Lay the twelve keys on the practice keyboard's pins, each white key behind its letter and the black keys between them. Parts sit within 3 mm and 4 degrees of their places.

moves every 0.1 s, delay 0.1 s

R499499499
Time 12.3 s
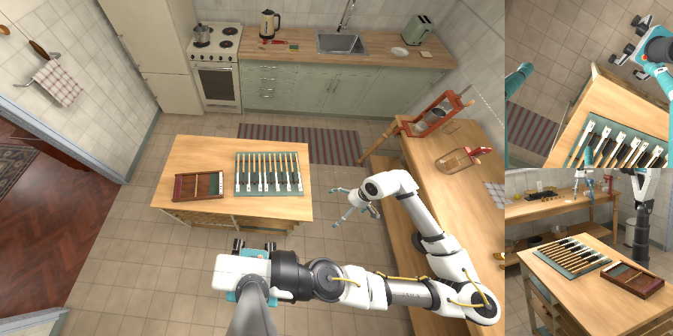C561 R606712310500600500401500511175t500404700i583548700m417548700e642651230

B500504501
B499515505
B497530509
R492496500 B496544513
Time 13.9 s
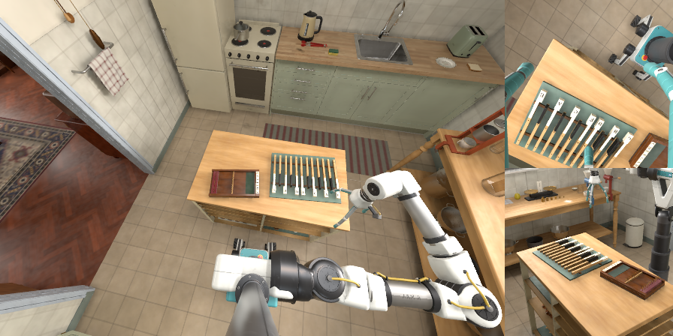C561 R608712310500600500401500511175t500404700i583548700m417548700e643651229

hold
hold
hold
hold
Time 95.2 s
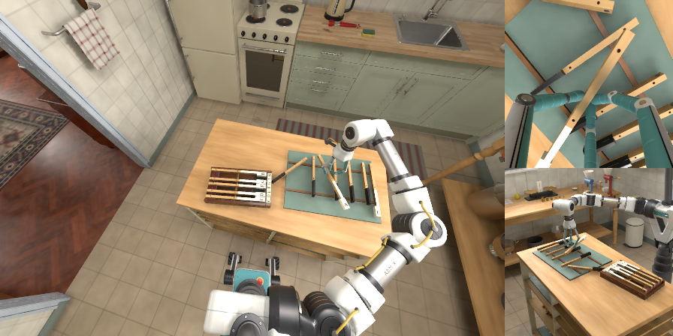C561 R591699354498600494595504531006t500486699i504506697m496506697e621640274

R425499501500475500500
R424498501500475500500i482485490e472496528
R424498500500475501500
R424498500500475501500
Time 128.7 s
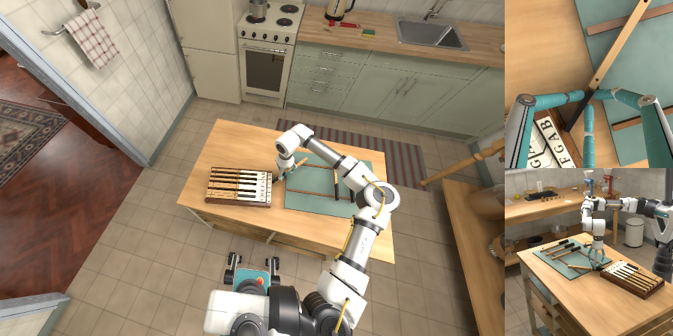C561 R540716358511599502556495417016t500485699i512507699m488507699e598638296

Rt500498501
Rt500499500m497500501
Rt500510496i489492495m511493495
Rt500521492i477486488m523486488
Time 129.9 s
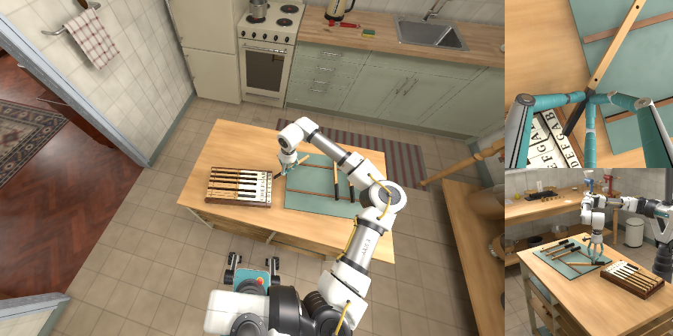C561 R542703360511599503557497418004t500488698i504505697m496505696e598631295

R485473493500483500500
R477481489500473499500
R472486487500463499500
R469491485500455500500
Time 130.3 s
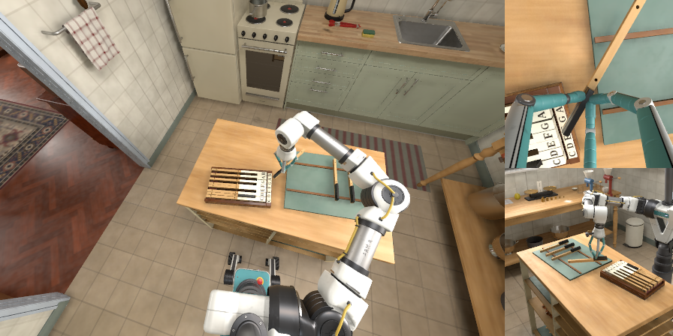C561 R537696358510599506572497431004t500488698i504505697m496505696e597629295

R468494484500451500500
R467497484500448500500
R467498484500448500500e497503503
R467499484500447500500e497504503
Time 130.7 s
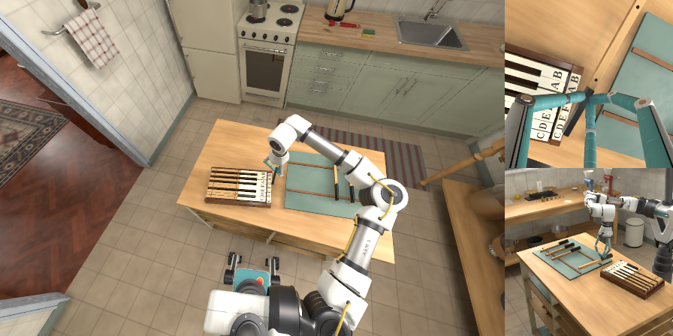C561 R527694353506599510598496479004t500488698i504505697m496505696e596629295

R468499485500448500500e496505504
R468499485500447500500e495507505
R468499485500448500500
R467499485500447500500
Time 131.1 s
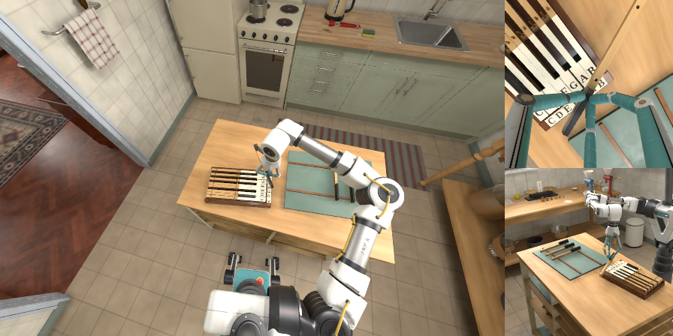C561 R516694349499599512593496537004t500488698i504505697m496505696e594629297

R467499485500447501500
R467498485500448501500
R467499485500449500500
R467499486500452500500
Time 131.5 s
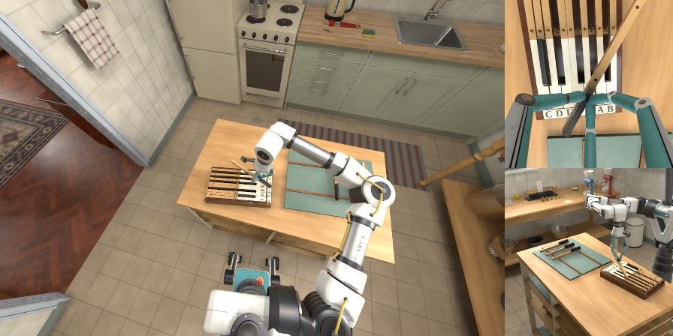C561 R505694344492599509556497583004t500488698i504505697m496505696e591632300

R467500486500460500500
R467501486500469500500e480503510
R466502485500481500500
R465505484500490500500
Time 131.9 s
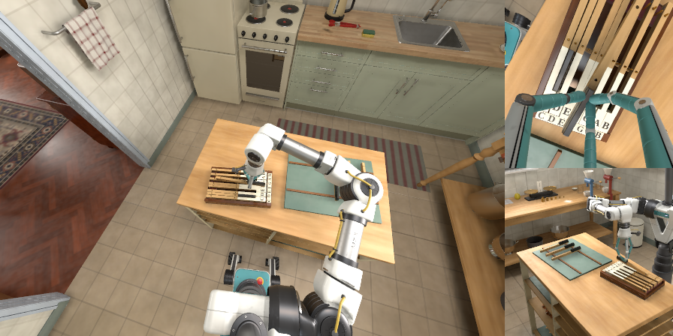C561 R494695339490599505515496599004t500488698i504505697m496505696e585635303

R470509486
R477513489
R486512493
R493508496
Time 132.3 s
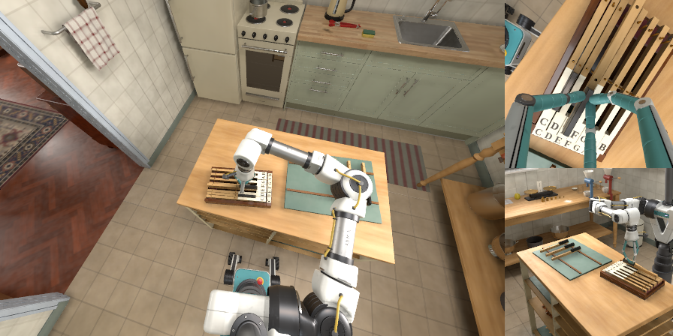C561 R486698335489599504510497599004t500488698i504505697m496505696e578635306

R497504498
hold
hold
hold
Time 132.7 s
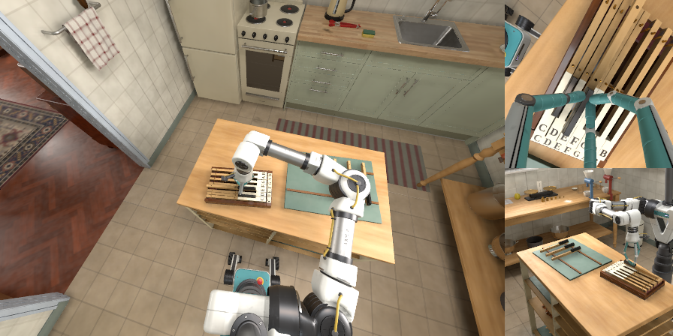C561 R485700335489599504510497599004t500488698i504505697m496505696e577636307

hold
R499500499
R499502500500500501500
R500504500
R500505500
R500505500
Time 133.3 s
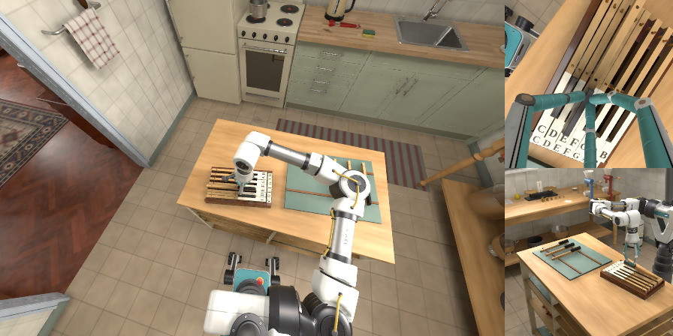C561 R485701335488599504510497599004t500488698i504505697m496505696e578637306

R499505499
R499506499
R499507499
R499507499
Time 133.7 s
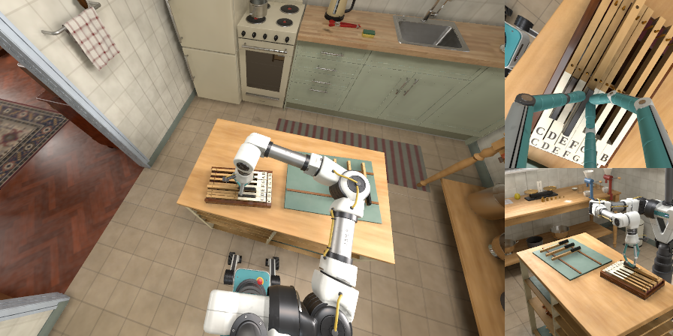C561 R485703335488599504510497599004t500488698i504505697m496505696e578638307

R499506499
R499505499
R499504499
R499503499
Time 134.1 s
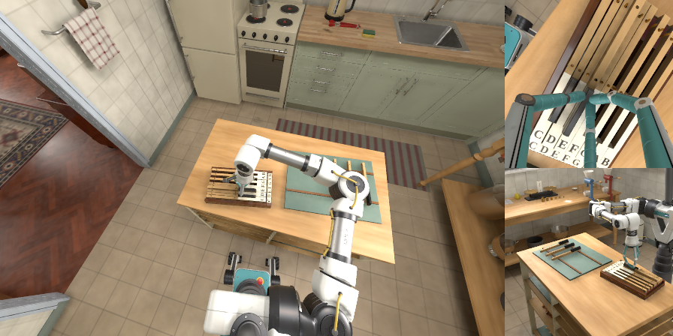C561 R485705335488599504510497599004t500488698i504505697m496505696e578639307

R499503500
R499504500
R499505499
R499505499
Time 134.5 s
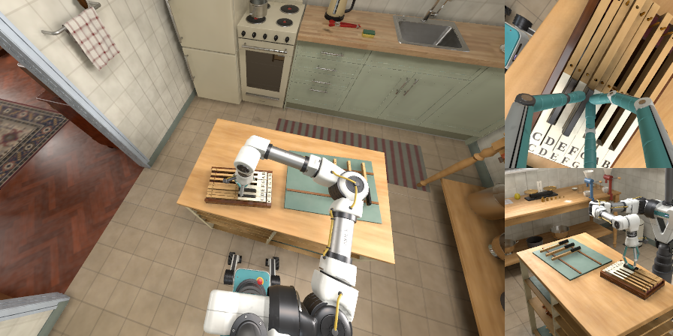C561 R485707335488599504510497599004t500488698i504505697m496505696e578640307

R499505499
R499504499
R499504499
hold
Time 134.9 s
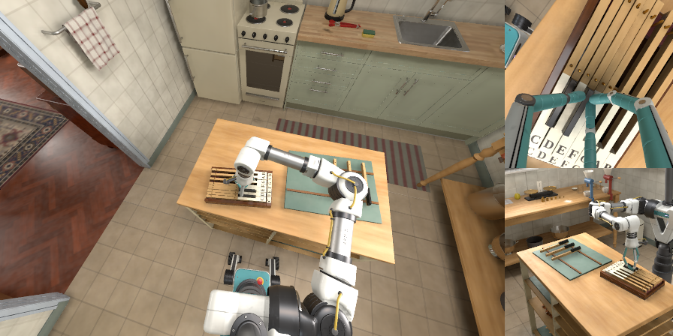C561 R485709335488599504510497599004t500488698i504505697m496505696e578641307

hold
hold
Rt500522491i477484487m523484487
R499500499t500511497i489492495m511492495
Rt500499500i500500501m500500501
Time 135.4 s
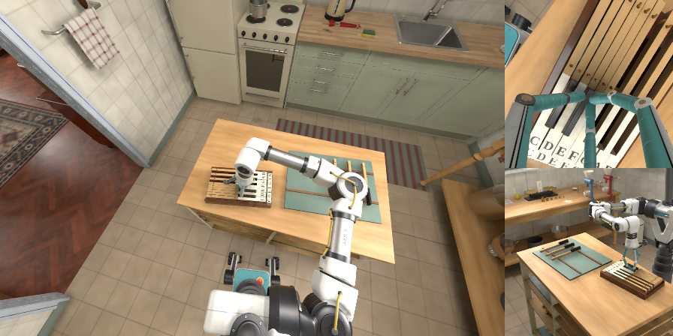C561 R485710335488599504510497599004t500488698i504505697m496505696e578641307

Ri501500500m499500500
R499499499t500499500i501501500m499501500
R499498499t500499500i501501499m499501499
R499495499t500498499i501501499m498501499
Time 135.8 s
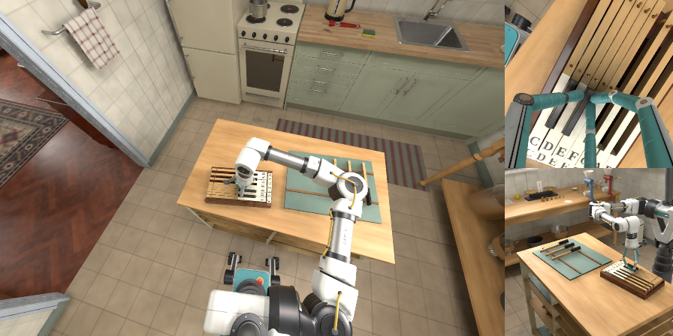C561 R485710335488599504510497599009t500485698i506507698m494507697e579642307

R499487499
R501479499t500497500i504501500m496501500
R507474499500501500500t500497502i508503502m493502502
R517475500500502500500t500498502i508502502m492502503
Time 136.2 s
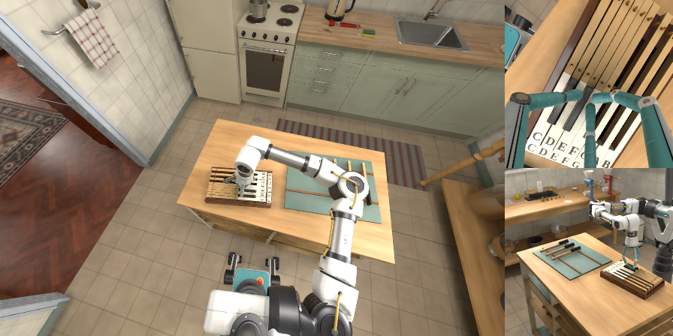C561 R486705335488599504510497599017t500482698i510508697m490508697e579639306

R530480500500507499500i506502502
R542485501500513499500i504501501m497501501
R554491501499521498500t500499500m498501500e543493478
R562494501499527498500
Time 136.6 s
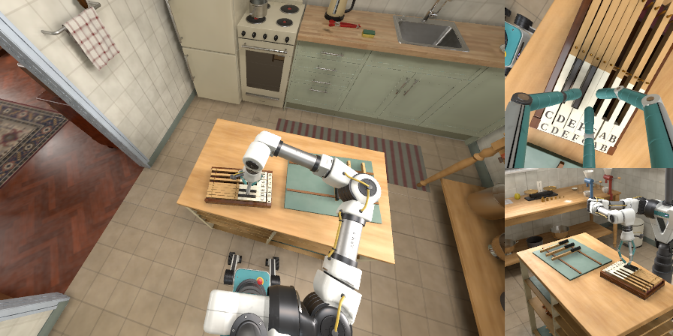C561 R496700336489599506519497598025t500481699i516510699m484510699e585637304

R568497501499531498500
R570499501498534498500
R571499502498535498500
R571499502497536498500
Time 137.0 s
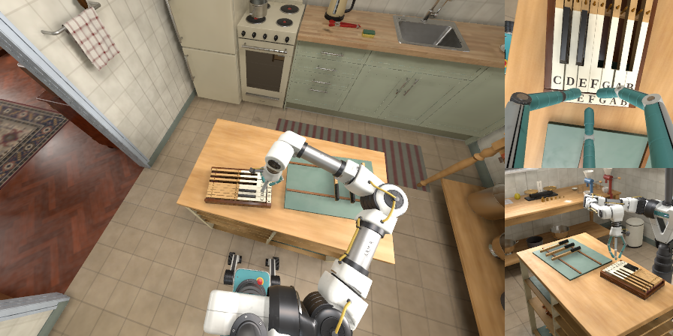C561 R518699336493599507551498586027t500480699i517510699m483510699e601636294

R571498502497535498500e539501465
R571499502497535498500e537502464
R571499502497535498500e534502464
R571499502497536498500e531504465
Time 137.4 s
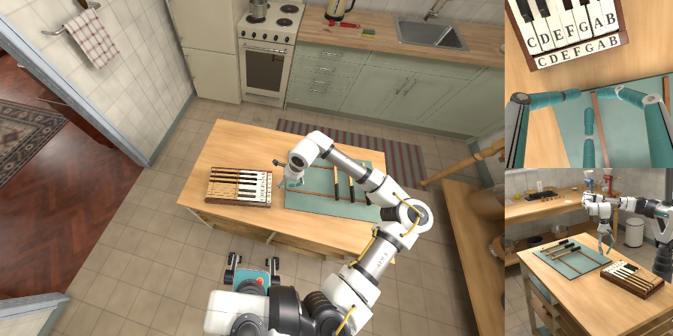C561 R542699337497600506581499559027t500480699i517510699m483510699e614636283

R572498503497536498500e528505466
R572499502497535499500e526506466
R572498503498535499500e523507468
R572499502498534500500e521505468
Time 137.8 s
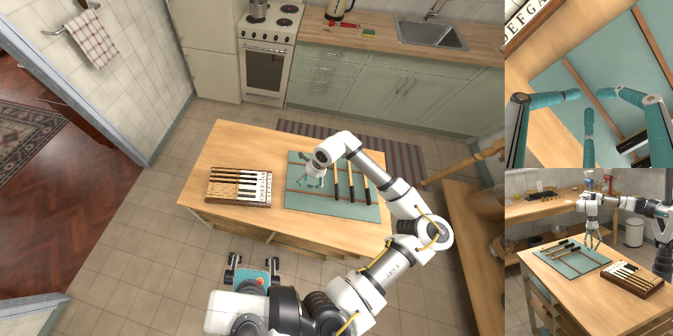C561 R566699338500600503598500522027t500480699i517510699m483510699e623637271

R572499503498530500500
R572499502498524500500
R570500502499516499500
R566501502499510499500
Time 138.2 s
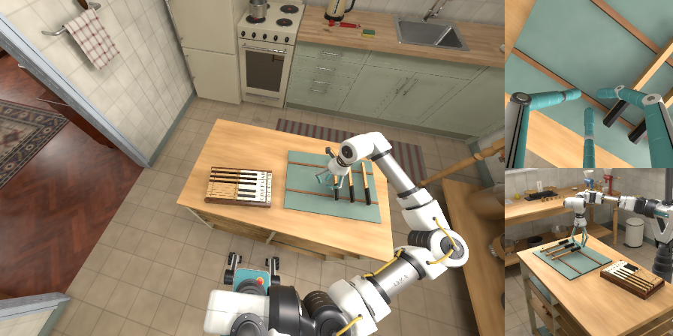C561 R589699340499600500599501489027t500480699i517510699m483510699e629639262

R554505501500505499500
R540508500
R523508500
R510506500
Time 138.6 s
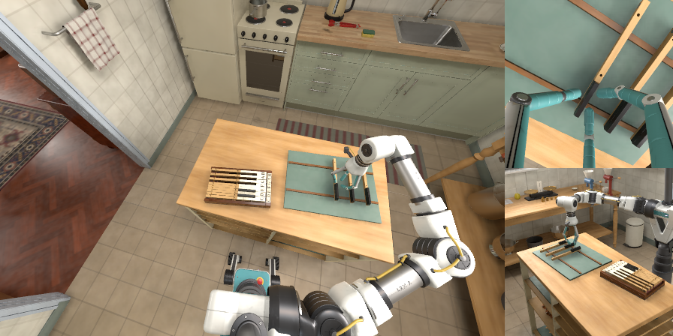C561 R607701340500600500599500483027t500480699i517510699m483510699e632642256

hold
hold
hold
hold
hold
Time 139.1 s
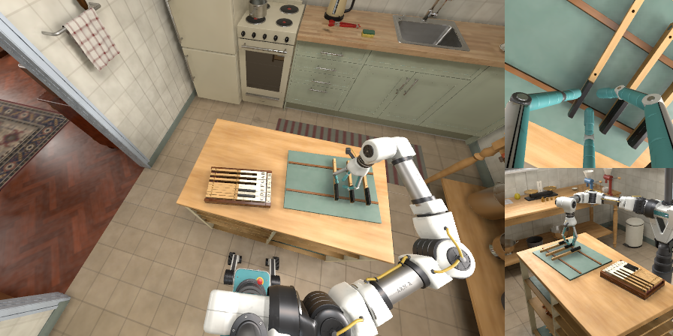C561 R608703340500600500599500483027t500480699i517510699m483510699e633642255

hold
hold
R498498499
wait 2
R499505499
R499512498
R500520498
R499523498
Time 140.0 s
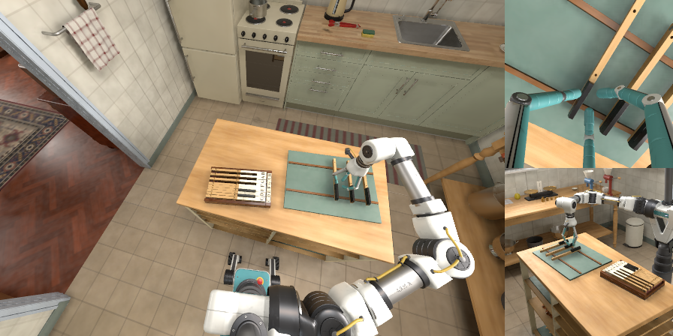C561 R608704340500600500599500483027t500480699i517510699m483510699e633643255

R499522498
R499518499t500502500i498499500m501499500
R499511499t500508500i493496500m506496500
Rt500502500i498498500m502498500
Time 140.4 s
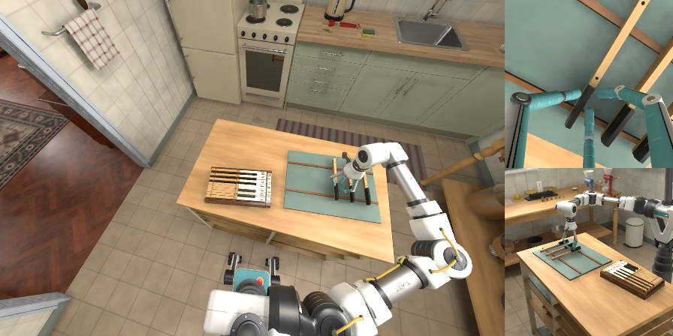C561 R608711340500600500599500483027t500480699i517510699m483510699e633645254

Rt500509497i488492496m513492496
R499499499t500503500i497498500m502499500
Rt500498501i498499501m498501501
Rt500504499i497496499m503497499
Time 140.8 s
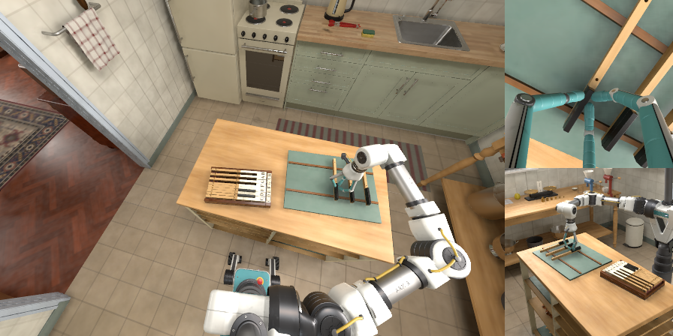C561 R608713340500600500599500483010t500486699i508506698m492506698e633646254

Rt500514494i483489492m518489492
Rt500524490i473483485m529483485
Rt500524490i475484486m525484487
R499496499t500524491i475483486m524483487
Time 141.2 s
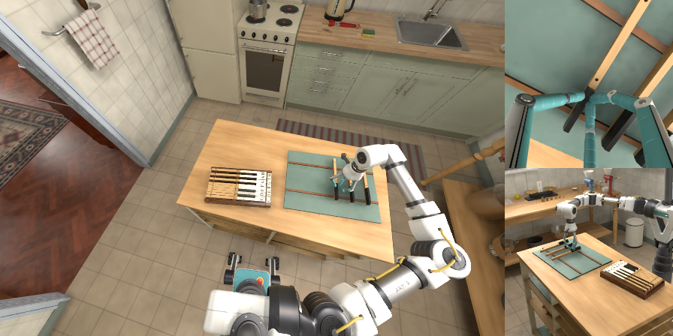C561 R608713340500600500599500483005t500487698i504505697m496505696e633646254

R498486498504500498500
R498474497508500496500e504491488
R497465497509500495500
R495462497508500496500
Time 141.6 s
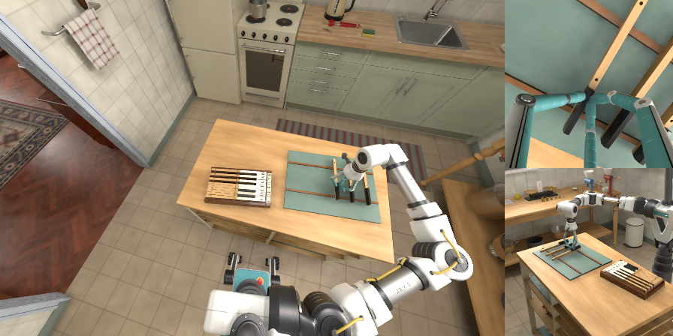C561 R608710340502600503599499483004t500488698i504505697m496505696e634645252

R490466498505499498500
R483471500502497499500
R474476500501492500500
R464481501500486500500
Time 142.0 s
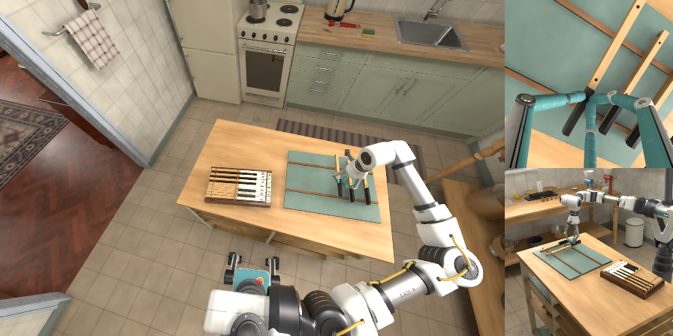C561 R606699341505599511599497484004t500488698i504505697m496505696e634642251

R454487501500480500500
R445491501500474500500
R438495501500471500500e488494524
R433497501500469500500e486495527
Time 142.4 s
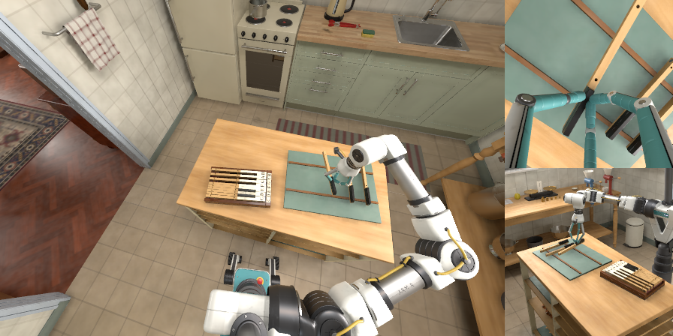C561 R593695341503599512600496503004t500488698i504505697m496505696e632640256

R430498502500468500500e483494530
R429499502500467500500e481496532
R429499502500467501500e478496534
R430499502500468501500e476498535
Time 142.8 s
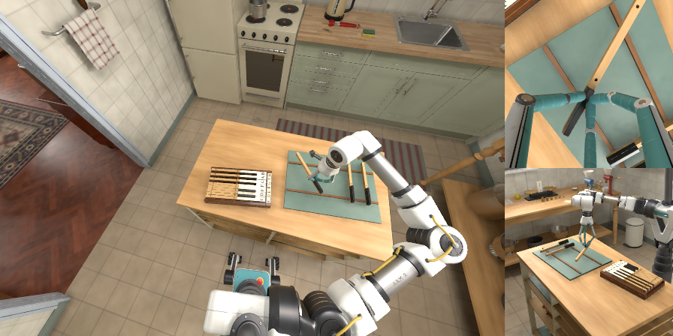C561 R571694342499599512592496538004t500488698i504505697m496505696e626637266

R430499502500468501500e474497535
R430498502500468500500
R430498502500468500500
R429498502500468501500
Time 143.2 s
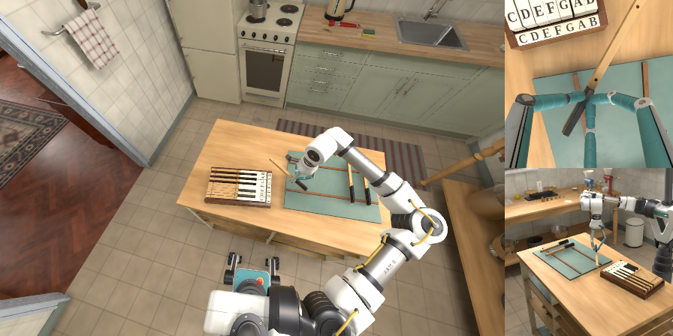C561 R545694343495599510569496572004t500488698i504505697m496505696e615635281

R429499502500468501500
R430499502500468501500e459500535
R429499502501469500500e455498534
R429499502501471500500e453498532
